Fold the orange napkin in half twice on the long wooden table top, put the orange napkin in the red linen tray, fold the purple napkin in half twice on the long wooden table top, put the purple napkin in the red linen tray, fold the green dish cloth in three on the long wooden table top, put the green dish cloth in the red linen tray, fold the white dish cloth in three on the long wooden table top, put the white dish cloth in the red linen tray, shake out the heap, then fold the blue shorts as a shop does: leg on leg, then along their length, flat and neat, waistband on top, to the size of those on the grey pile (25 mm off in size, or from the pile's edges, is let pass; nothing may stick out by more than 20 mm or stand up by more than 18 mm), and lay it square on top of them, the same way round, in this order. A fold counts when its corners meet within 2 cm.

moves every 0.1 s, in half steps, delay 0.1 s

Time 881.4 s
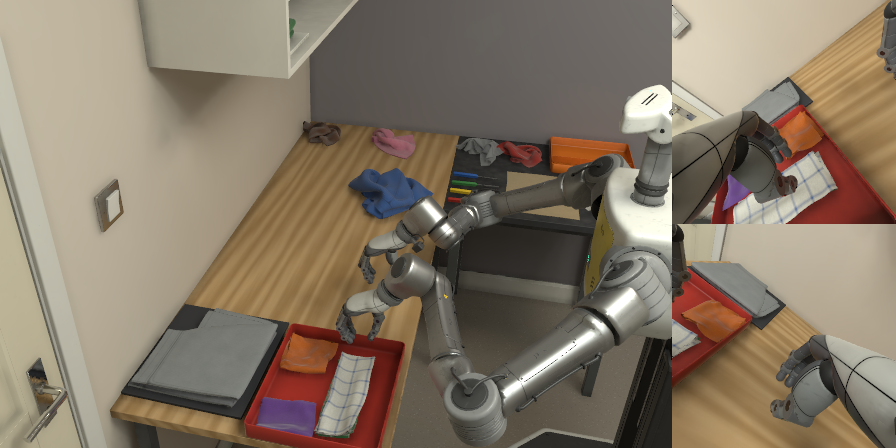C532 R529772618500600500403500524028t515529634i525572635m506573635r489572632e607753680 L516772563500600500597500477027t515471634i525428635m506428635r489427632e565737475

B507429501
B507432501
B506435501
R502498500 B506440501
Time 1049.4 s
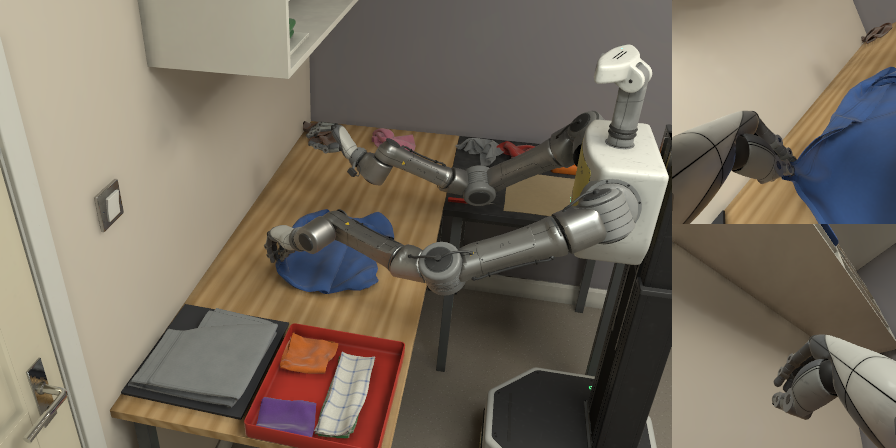C532 R479729731405516526493406532008t517538634i525562636m506563635r488564631e615764725 L460780648477594524565534432000t518454635i527444636m508446635r489449632e564738575

R491534344524414496500 Lt507455473
R503560354524418478500e496488514 Lt507455473
R513580376524426462500e494482516 Lt507455473
R519592406524438446500e490476520 Lt507455473
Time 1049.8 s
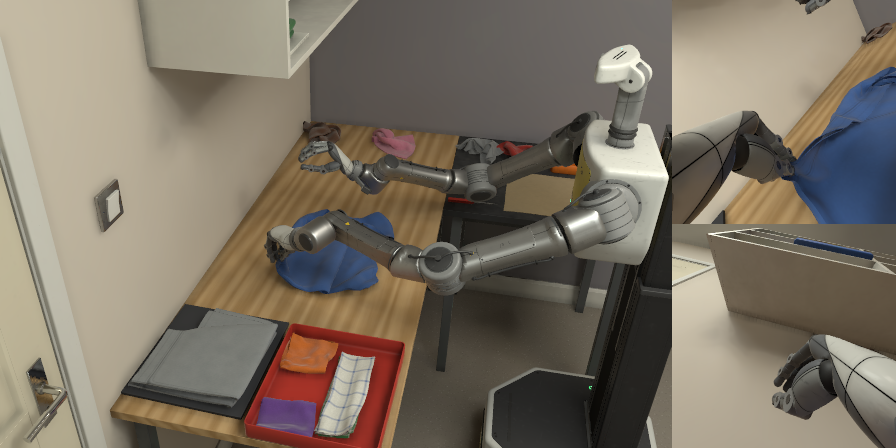C532 R476739697407523471475403505008t517538634i525562636m506563635r488564631e615762728 L460780648477594524565534432000t518454635i527444636m508446635r489449632e564738575

R524594442524454436500e488466526 Lt507455473
R526592480524474430500e486460530 Lt507455473
R524584518526494430500e484456530 Lt507455473
R520570550526510432500e482456526 Lt507455473
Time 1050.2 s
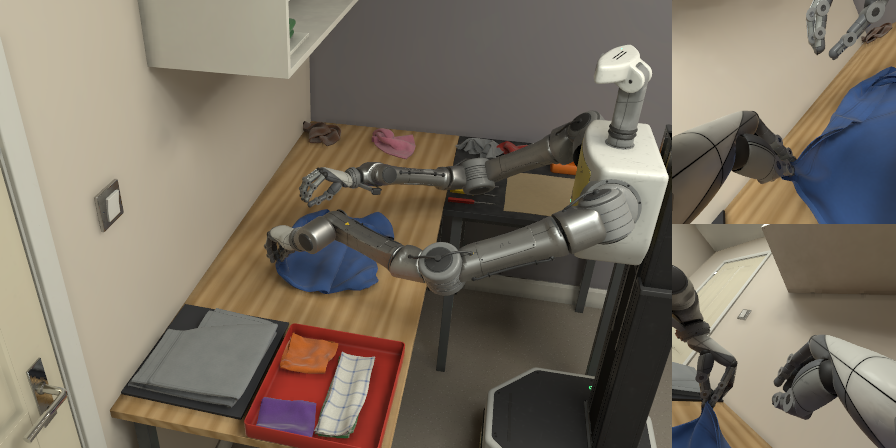C532 R481761687439566456436426479008t517538634i525562636m506563635r488564631e613756733 L460780648477594524565534432000t518454635i527444636m508446635r489449632e564738575

R516554572524524440500e482456522 Lt507455473
R514536584522536448500e482458518 Lt507455473
R514520590522544458500e484462514 Lt507455473
R514506590520546468500e486468510 Lt507455473
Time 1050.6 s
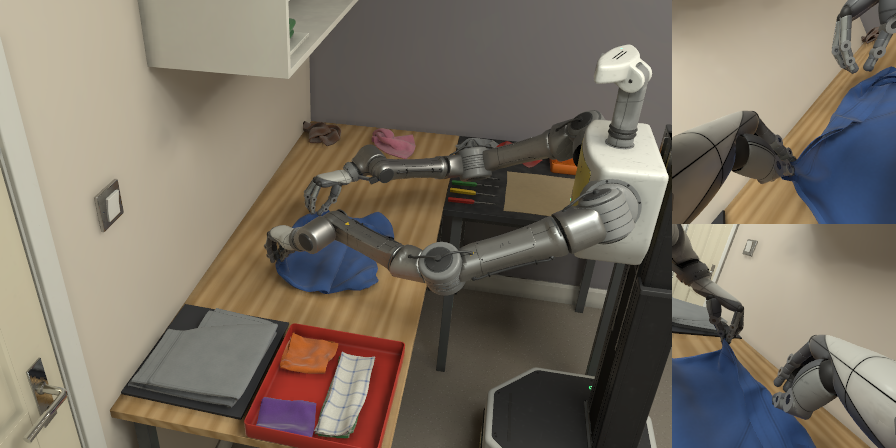C532 R485773704466592479408463486008t517538634i525562636m506563635r488564631e611748738 L460780648477594524565534432000t518454635i527444636m508446635r489449632e564738574

R512496584518544478500e486470506 Lt507455473
R512492576514542484500e488474504 Lt507455473
R510486562512536490500e488478500 Lt507455473
R510486546510528494500e490484498 Lt507455473
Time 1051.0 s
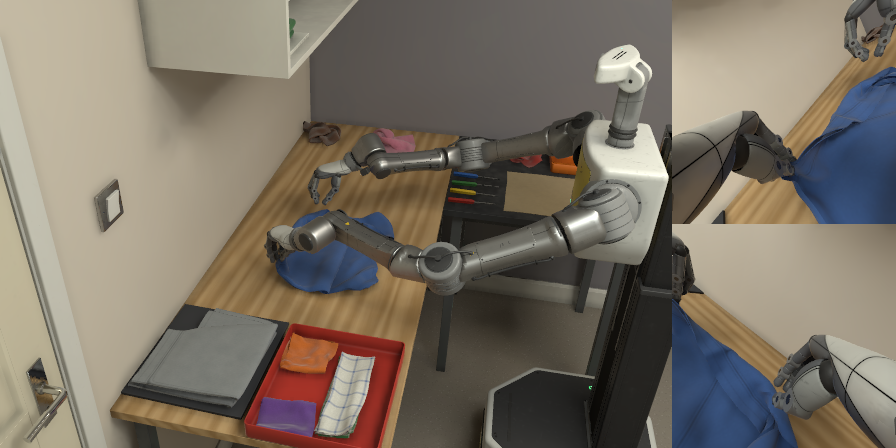C532 R488773723478597498403478514008t517538634i525562636m506563635r488564631e610743741 L460780648477594524565534432000t518454635i527444636m508446635r489449632e564738574

R508488530508518498500e492490496 Lt507455473
R504492514504510498500e492494492 Lt507455473
Re492496492 Lt507455473
Lt507455473
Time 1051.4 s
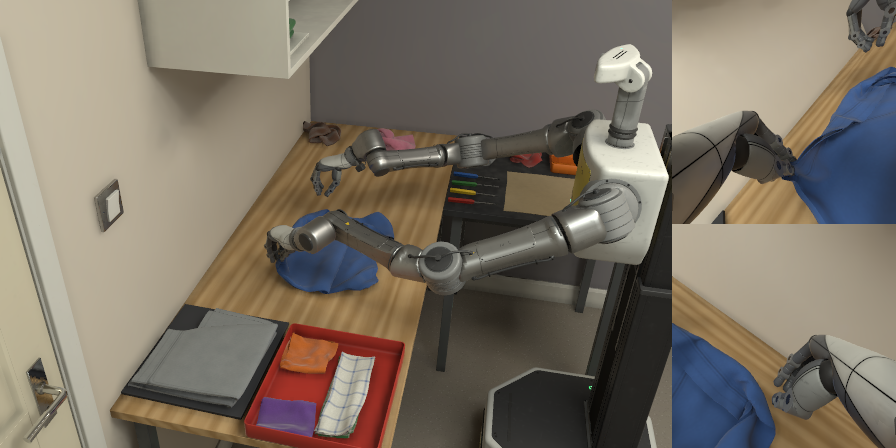C532 R489772729480598505405480524008t517538634i525562636m506563635r488564631e609742741 L460780648477594524565534432000t518454635i527444636m508446635r489449632e564738574

Lt507455473
Lt507455473
Rt500497500i500503500m500502500r500502500 Lt507455473
R502502492t499494500i500506500m500506500r500506500 Lt507455473
R500508486500500498500t499491500i500509500m500509500r500509500 Lt507455473
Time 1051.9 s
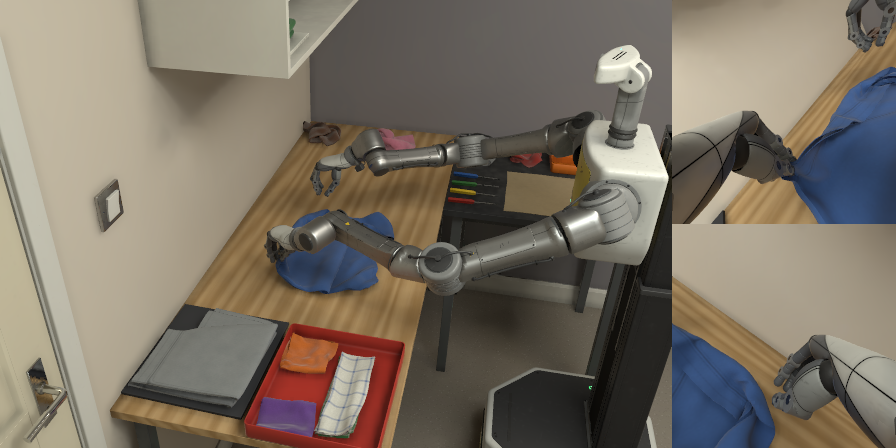C532 R489772728480598505405480524013t516536634i525565636m506566635r488566631e609742741 L460780648477594524565534432000t518454635i527444636m508446635r489449632e564738574

R496514480500502496500t498490500i500511500m500510500r500510500 Lt507455473
R494516478498502494500t499492500m500508500r500508500 Lt507455473
R494520474498502494500i500505500 Lt507455473
R496522474498502494500 Lt507455473
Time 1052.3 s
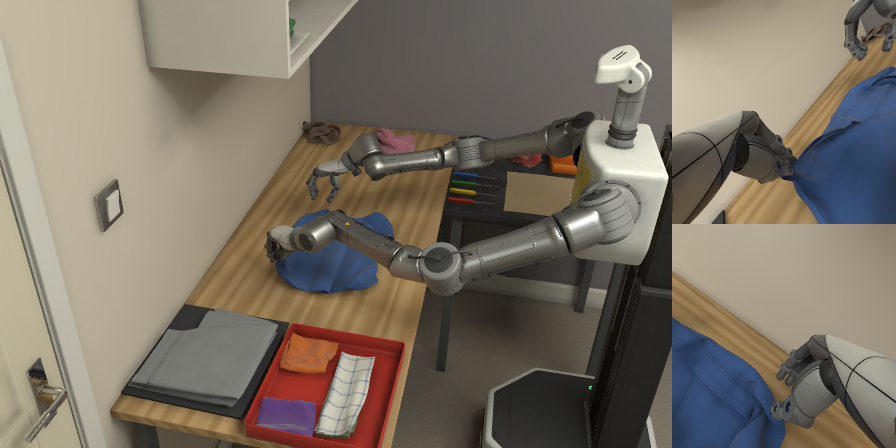C532 R488776724484599504405484526034t514526634i525576636m506576635r488577631e606742736 L460780648477594524565534432000t518454635i527444636m508446635r489449632e564738574

R496522474498502494500 Lt507455473
R496524478498502494500 Lt507455473
R496526480500502494500 Lt507455473
R496528482500502494500 Lt507455473
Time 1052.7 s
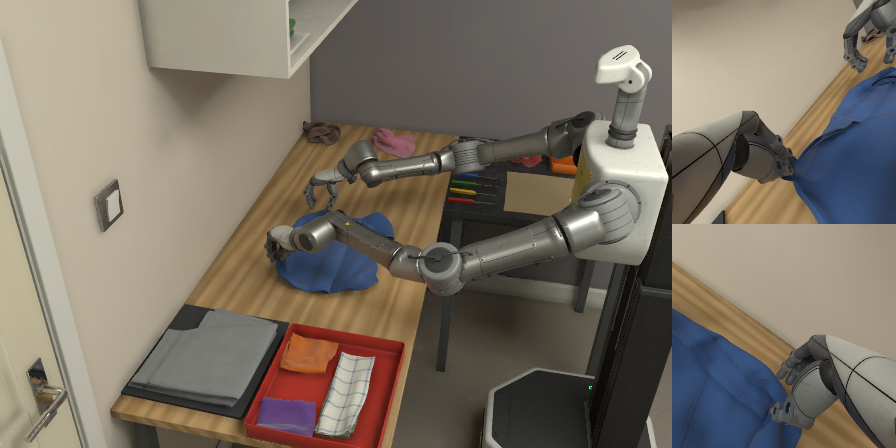C532 R487782719489599503404489527035t514525634i525576636m507577635r488577631e603743730 L460780648477594524565534432000t518454635i527444636m508446635r489449632e564738574

R496528484498504494500 Lt507455473
R496528486498502494500 Lt507455473
R498528488498500494500 Lt507455473
R498528490498500494500 Lt507455473
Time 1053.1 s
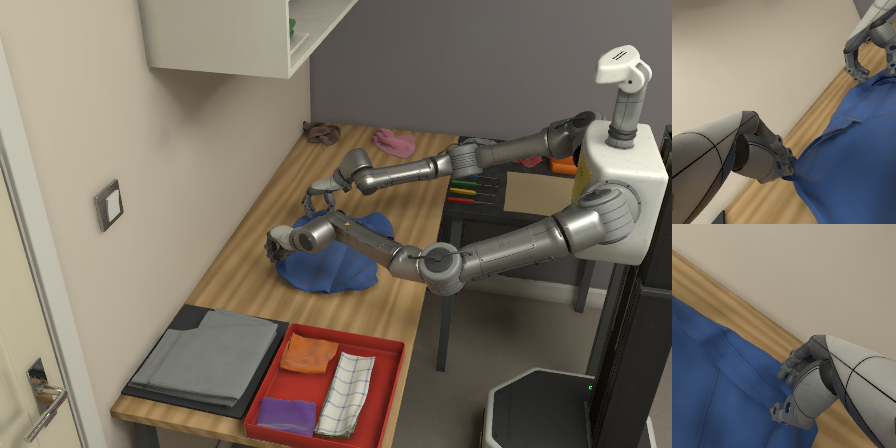C532 R485789716494600502404494529035t514525634i525576636m507577635r488577631e601743725 L460780648477594524565534432000t518454635i527444636m508446635r489449632e564738574

R500528492498502494500 Lt507455473
R500524494500500496500 Lt507455473
R500518498500500498500 Lt507455473
R502512498500500498500 Lt507455473
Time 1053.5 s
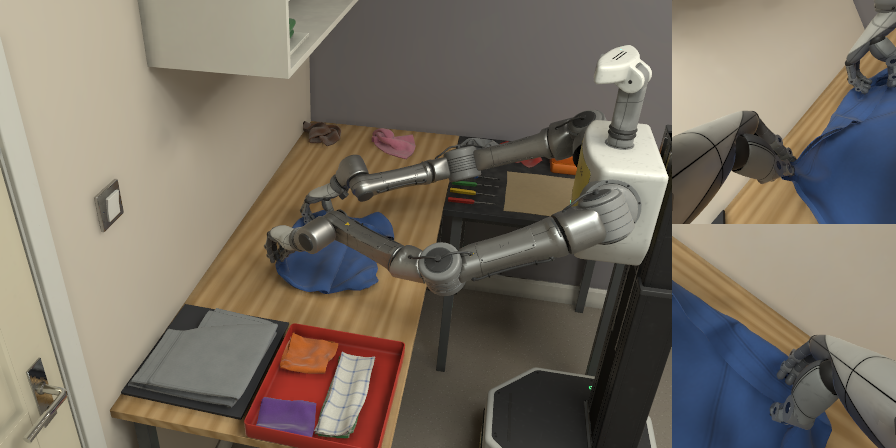C532 R484794715498600501404498529035t514525634i525576636m507577635r488577631e599743720 L460780648477594524565534432000t518454635i527444636m508446635r489449632e564738574

Lt507455473
Lt507455473
R504498500 Lt507455473
Lt507455473
Lt507455473
Lt507455473
R504500500 Lt507455473
R504502500500500502500 Lt507455473
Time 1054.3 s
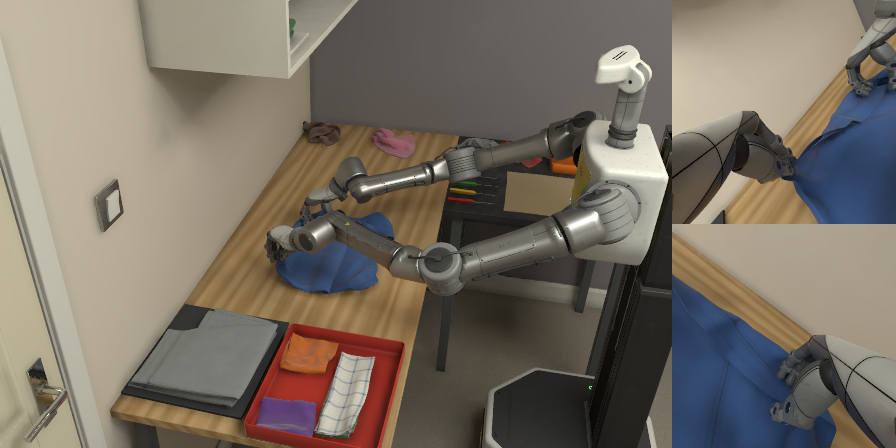C532 R484795715498600501404498529035t514525634i525576636m506577635r488577631e599743719 L460780648477594524565534432000t518454635i527444636m508446635r489449632e564738574

R504504502 Lt507455473
R504504502500500502500 Lt507455473
R506506502500500502500 Lt507455473
R506506502500500502500 Lt507455473
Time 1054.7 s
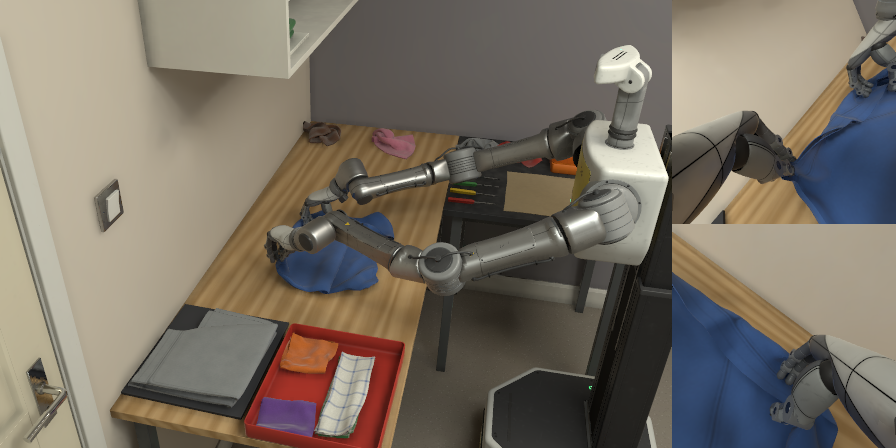C532 R484797715497600501404497529035t514525634i525576636m506577635r488577631e599744720 L460780648477594524565534432000t518454635i527444636m508446635r489449632e564738574

R504504502500500502500r500500501 Lt507455473
R504500500 Lt507455473
Lt507455473
Rr501500500 Lt507455473
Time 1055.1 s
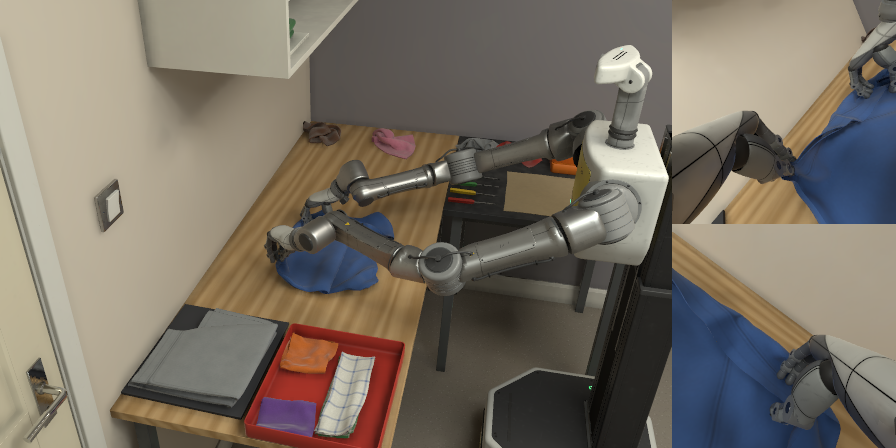C532 R485797715496600501404496529035t514525634i525577636m506576635r488577632e600745720 L460780648477594524565534432000t518454635i527444636m508446635r489449632e564738574

Lt507455473
Rt500501500i500498500m500499500r500498500 Lt507455473
R502498500t501505500i500494500m500495500r500495500 Lt507455473
R500498500 Lt507455473
R500500500t501504500i500494500m500495500r500494500 Lt507455473
R500500502t501504500i500494500m500495500r500495500 Lt507455473
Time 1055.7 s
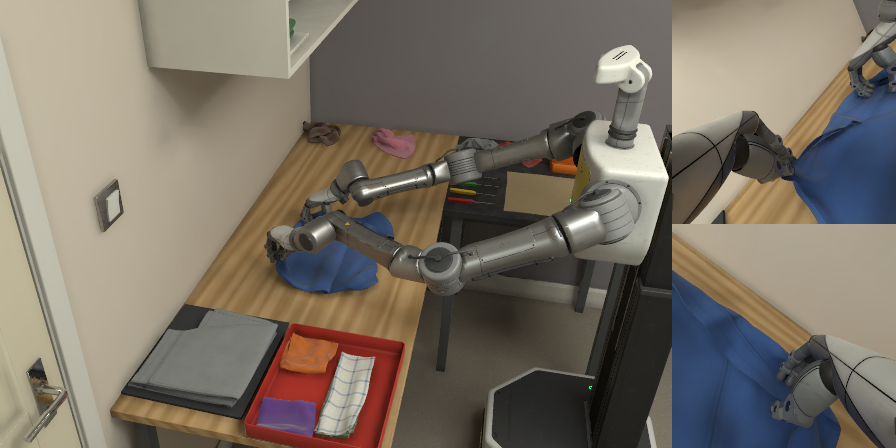C532 R484797715496600501404496529026t515529634i525572636m507572635r489572631e599744719 L460780648477594524565534432000t518454635i527444636m508446635r489449632e564738574

R500498502i500494500m500495500r500495500 Lt507455473
R500498500t501504500i500493499m500495500r500494500 Lt507455473
R500500500t501504500i500493499m500495500r500494500 Lt507455473
R500500500t501504500i500494500m500495500r500494500 Lt507455473
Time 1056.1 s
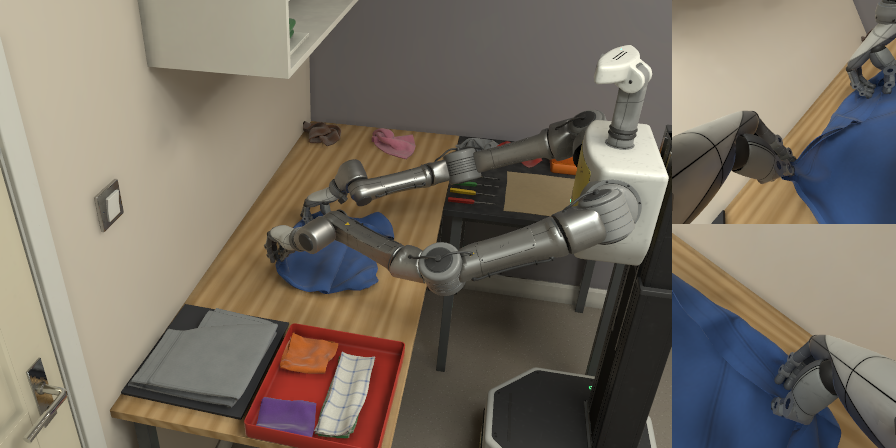C532 R483797716496600501404496529017t516533634i525565636m507566635r489566632e598743718 L460780648477594524565534432000t518454635i527444636m508446635r489449632e564738574

R500498500t501504500i500495500m500495500r500494500 Lt507455473
R500498500t501504500i500494500m500495500r500494500 Lt507455473
R500498500t501504500i500494500m500495500r500494500 Lt507455473
R500498500t501505500i500494500m500495500r500494499 Lt507455473
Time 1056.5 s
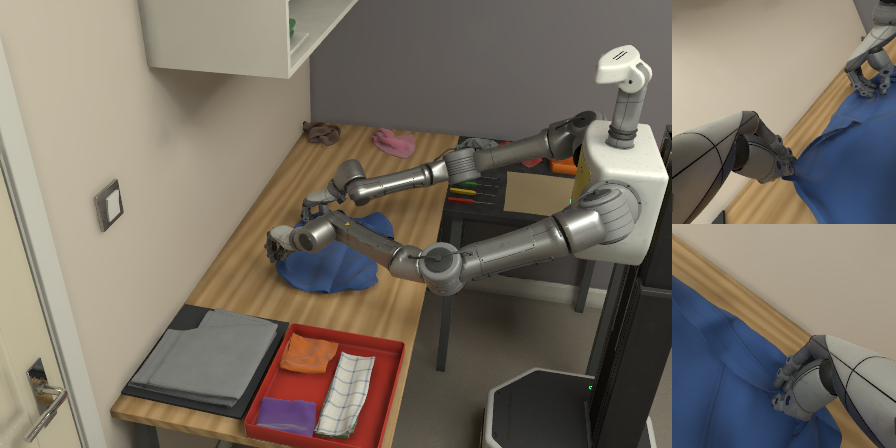C532 R482797716496600501404496529006t516537634i525558636m507561635r489559632e597742716 L460780648477594524565534432000t518454635i527444636m508446635r489449632e564738574

R502500500t501505500i499493499m500495500r500493499 Lt507455473
Rt501506500m500494500 Lt507455473
Rt501507500m500494500 Lt507455473
Rt501511497i499496499m500497499 Lt507455473
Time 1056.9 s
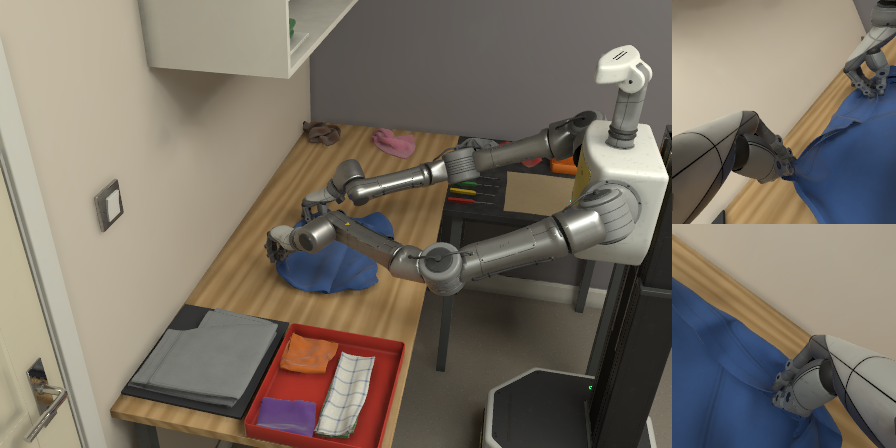C532 R482797716496600501404496529000t516538636i525553635m507555636r489551631e597742716 L460780648477594524565534432000t518454635i527444636m508446635r489449632e564738574

Rt504529488i496486494m499492495 Lt507455473
Rt506543477i493477488m498487492 Lt507455473
Rt507547473i493474486m499486492 Lt507455473
Rt506545474 Lt507455473
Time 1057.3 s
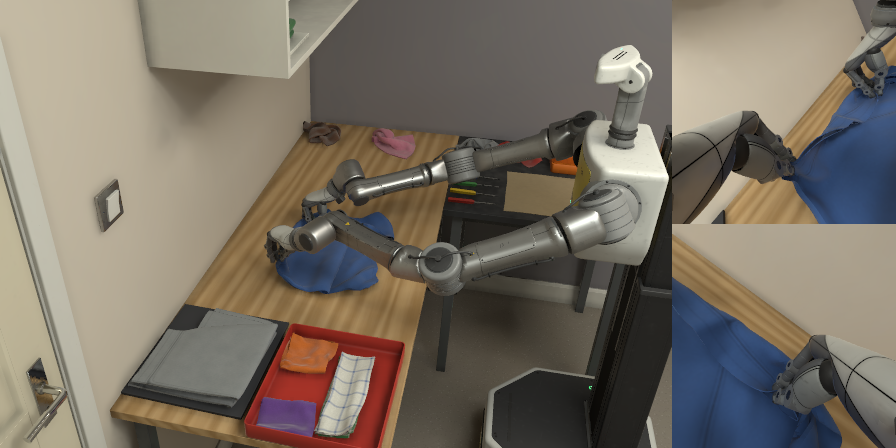C532 R482797716496600501404496529000t517543635i525552635m504551634r489551631e597742716 L460780648477594524565534432000t518454635i527444636m508446635r489449632e564738574

Rt506544475 Lt507455473
R504498502t506543475i492475486 Lt507455473
Rt506543475 Lt507455473
Rt506543475 Lt507455473
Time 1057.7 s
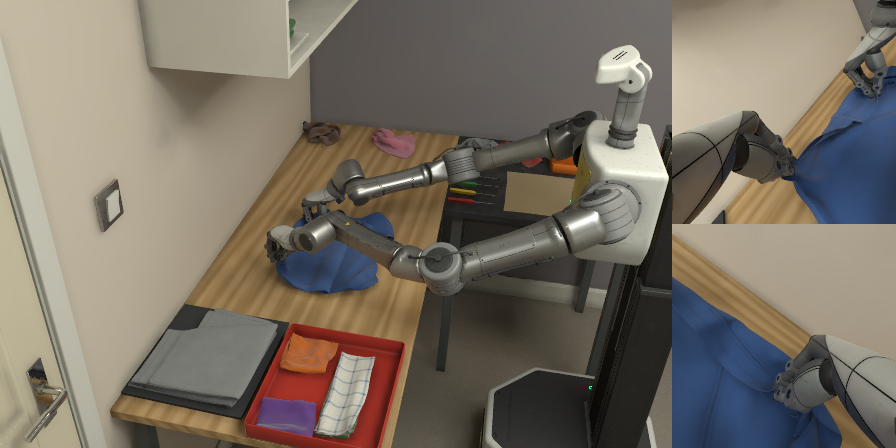C532 R482797716496600501404496529000t518545634i526553635m504550633r489550630e597742716 L460780648477594524565534432000t518454635i527444636m508446635r489449632e564738574

Rt506542475 Lt507455473
Rt506542475 Lt507455473
R504498500t506542475 Lt507455473
R504492500502500504500t506542475 L506494500502496502500t507455473
R504484502502500506500t506542475 L506490500502494502500t507455473
R506474504502498508500t506542475 L508486498502490504500t507455473
R504462504502498512500t506542475 L508480498504488506500t507454473
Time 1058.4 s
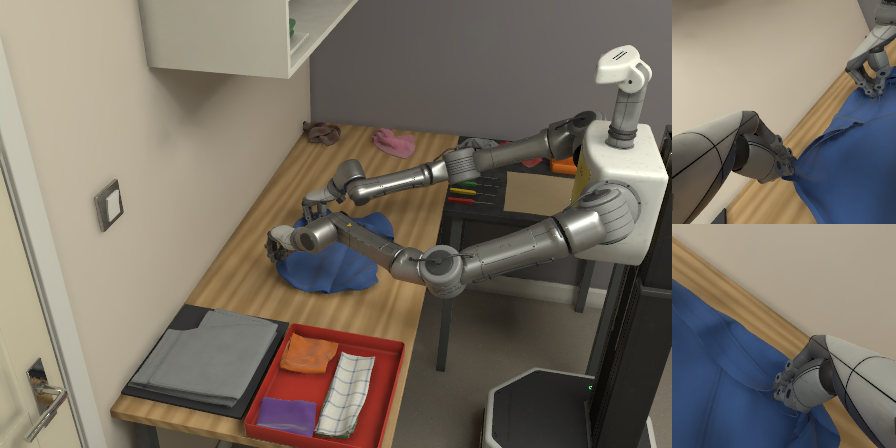C532 R481796717493600502404493529000t518545634i526553635m504550633r489549630e599743719 L460779648475594525567535435000t518454635i527444636m508446635r489449632e565740573

R504456504504498514500t506542475e510500528 L510480498504486506500t507454473
R506454506504498514500t506542475 L508478498504484506500t507454473
R508454506504496514500t506542475 L508476498504482506500t507455473
R508454506502496516500t506542475 L508474500504482506500t507454473
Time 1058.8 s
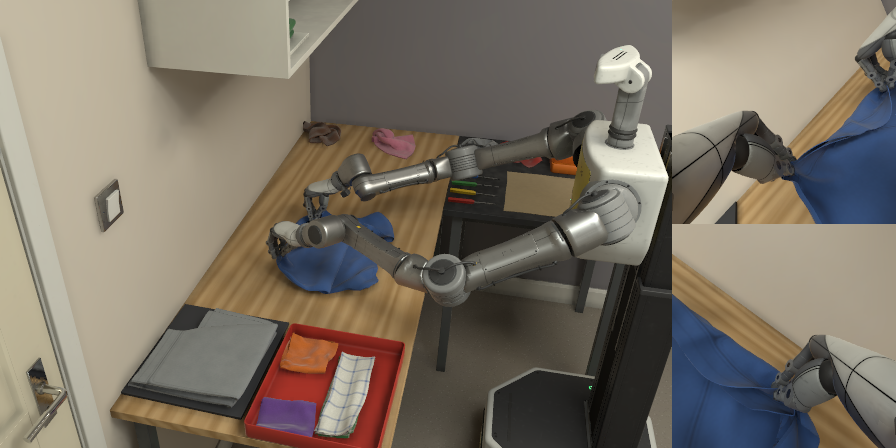C532 R482787718484599505405483527000t518545634i526553635m504550633r489549630e602744727 L461775647469592524573539444000t518454635i527444636m508446635r489449632e568746571

R508454508502498516500t506542475 L510474500504486506500t507454473
R508454508504498516500t506541475 L510472500504488506500t507454473
R506452506504498516500t506541475 L508472496502488506500t507454473
R506454504504496514500t506541475 L508472498502490506500t507454473
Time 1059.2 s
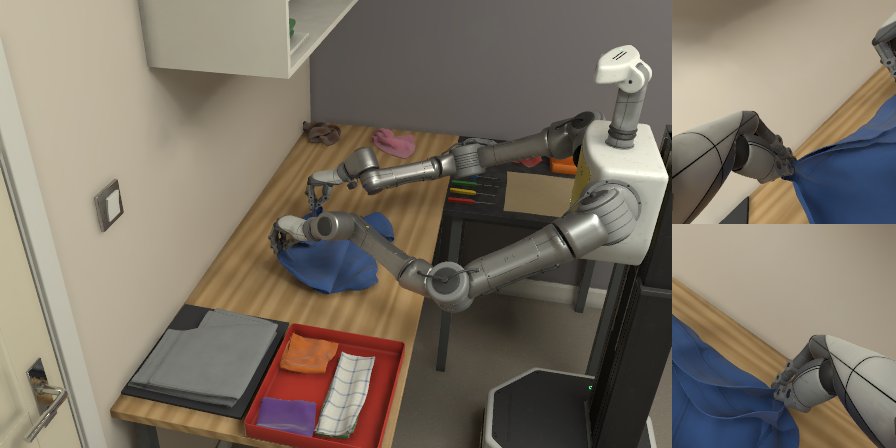C532 R482777719472596508407471524000t518545634i526553635m504550633r489549630e606746733 L462769647463590523576544453000t518454635i527444636m508446635r489449632e570750571

R506454506502496514500t506541475 L508470498504490506500t507454473
R506454504502496514500t506541475 L508468498504490506500t507454473
R508454504502496514500t506541475e508494518 L508468498502490504500t507454473
R508454502502496514500t506541475 L508468498502488504500t507454473
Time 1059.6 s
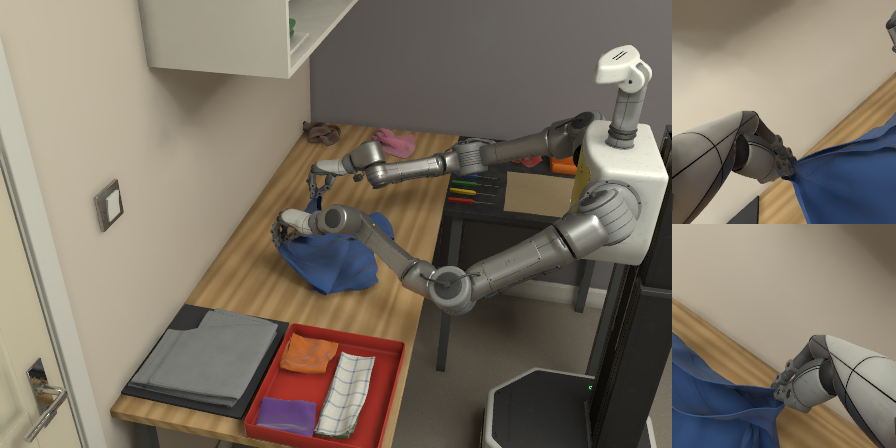C532 R483767721462592509410461521000t518545634i526553635m504550633r489549630e609745737 L463763646458588522578548459000t518454635i527444636m508446635r489449632e571752571

R508454504502496514500t506541475 L510468498502488506500t507454473
R508454504504494514500t506541475 L510468498502490506500t507454473
R508456500502494512500t506541475 L508466500502490504500t507454473e498496508
R508460500502496512500t506541475 L508470500502490504500t507454473
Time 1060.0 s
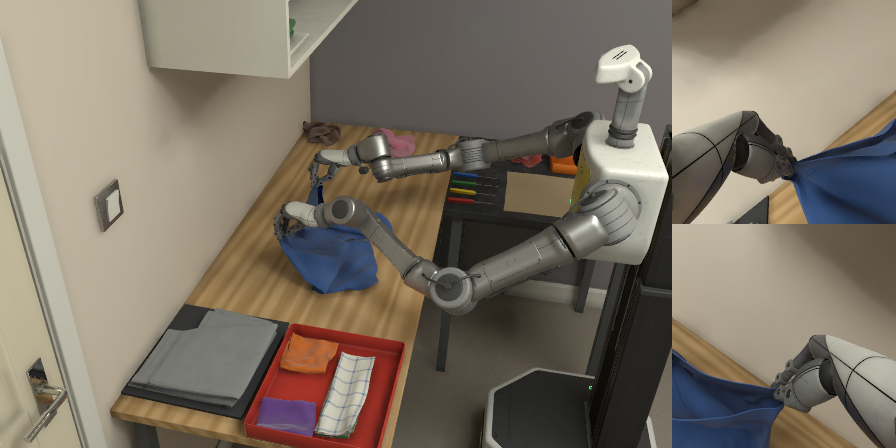C532 R483758721453588509414452517000t518545634i526553635m504550633r489549630e611745741 L464757646453586520579551466000t518454635i527444636m508446635r489449632e572753573

R508470500502498510500t506541475 L508476498502492504500t507454473
R506478500502498506500t506541475 L506484498t507454473
R504486500500498504500t506541475 L504490500500498502500t507454473
Rt506541475 Lt507454473
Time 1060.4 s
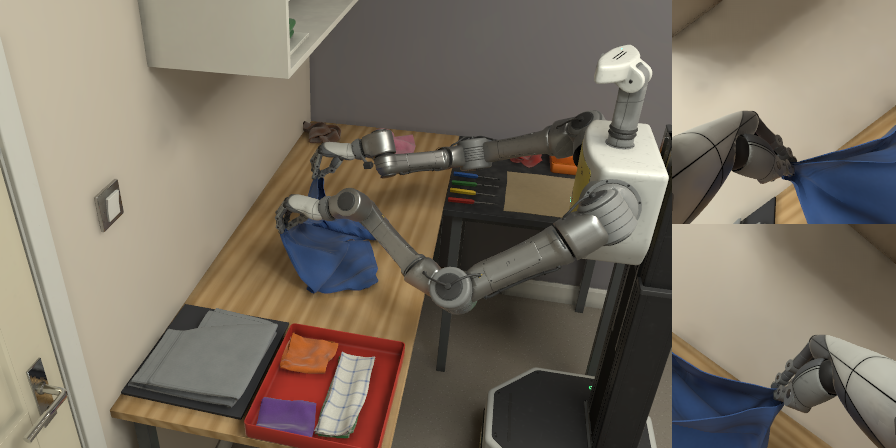C532 R484752722448585510416447514000t518545634i526553635m504550633r489549630e613745743 L465752646451585519580553471000t518454635i527444636m508446635r489449632e572753573

Rt506541475 Lt507454473
Rt506541475 L502496498t507454473
Rt506541475 Lt507454473
Rt506541475 Lt507454473
Rt506541475 L502498498t507454473
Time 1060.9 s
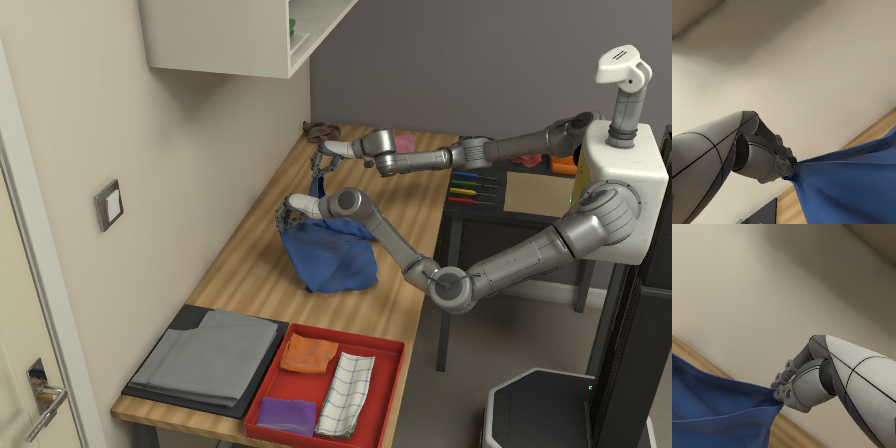C532 R484752722448585509417447514000t518545634i526553635m504550633r489549630e613745743 L465752646450585518580553471000t518454635i527444636m508446635r489449632e572753573

Rt506541475 L500498496t507454473
Rt506541475 Lt507454473
R502498498t506541475 Lt507454473
Rt506541475 Lt507454473
Rt506541475 Lt507454473
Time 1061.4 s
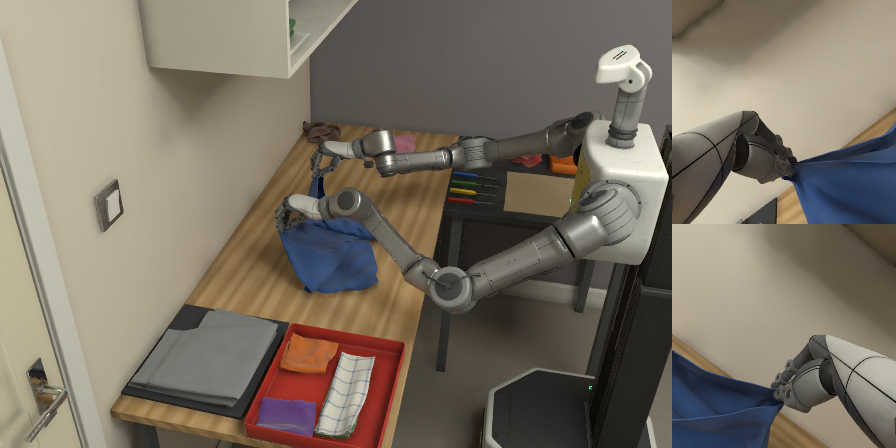C532 R484752722448585509417447514000t518545634i526553635m504550633r489549630e613745743 L465752646450585518580553471000t518454635i527444636m508446635r489449632e572753573

Rt506541475 Lt507454473
Rt506541475 Lt507454473
Rt506541475 Lt507454473
Rt506541475 Lt507454473
Rt506541475 Lt507454473
R502494500t506541475 L502494500t507454473
R506484500t506541475 L506484498500498502500t507454473
R508472498500500504500t506541475 L508472496t507454473
R512456498502502506500t506541475 L512456496502496504500t507454473
R516444498502502506500t506541475e498482510 L514442496504496506500t507454473
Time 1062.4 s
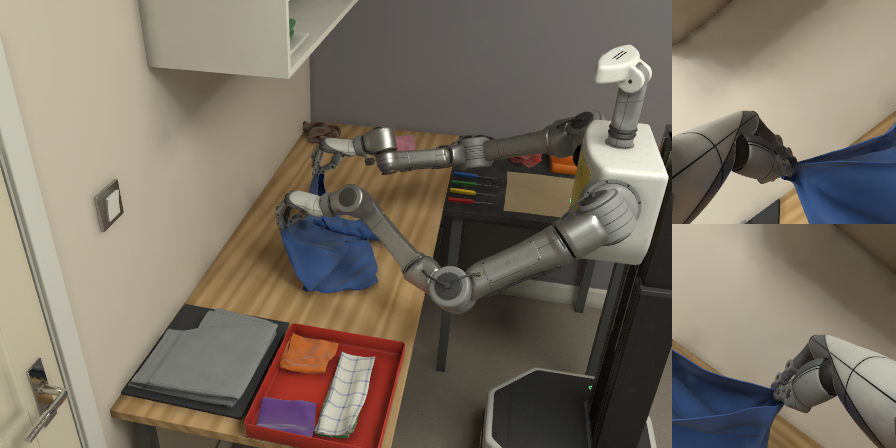C532 R485747721446584510418445515000t518545634i526553635m504550633r489549630e613744744 L466747645449584518579554472000t518454635i527444636m508446635r489449632e571752573

R518432498502502508500t506541475e496474514 L516434494502494508500t507454473
R518428496502500508500t506541475 L516428494502494508500t507454473
R518426496502500508500t506541475 L518426494502494508500t507454473
R516424496500502508500t506541475 L516424494502496510500t507454473
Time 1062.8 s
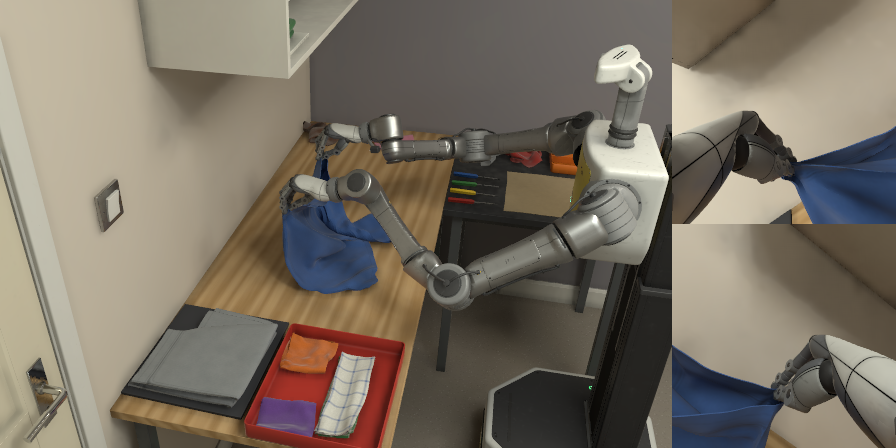C532 R488733721441580511421440514000t518545634i526553635m504550633r489549630e613739747 L468733644444581518577559476000t518454635i527444636m508446635r489449632e570750573

R516422498500502510500t506541475 L514422494502494510500t507454473
R516424498502502510500t506541475 L514424494502494508500t507454473e486472504
R514426498502502508500t506541475 L516424496502494508500t507454473e484468504
R514424496502502508500t506541475 L514424496502494508500t507454473
